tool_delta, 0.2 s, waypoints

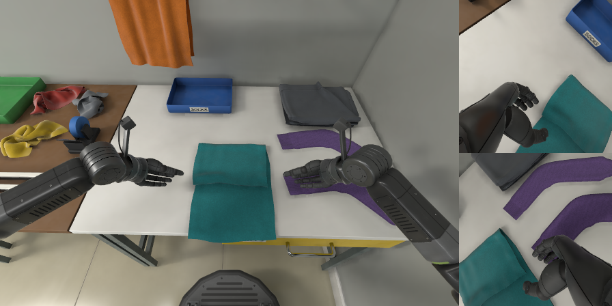R 188 546 343, -80 58 15, 58 67 47, 51, tips 15 14 124, 21 80 125, 4 80 125, -12 81 122, -28 82 109. L -165 545 347, 80 58 14, 57 -67 -48, 51, tips 15 -14 124, 21 -80 125, 4 -80 125, -12 -80 121, -28 -82 109. Base. Head 0 52. Camera 1438, 0 79 61, 100 0 0

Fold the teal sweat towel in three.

R498498499498496483501t500500500i500500500m500500500r500500500l500500500 L497502499502496517501t500500500i500500500m500500500r500500500l500500500 B500500500 E500500
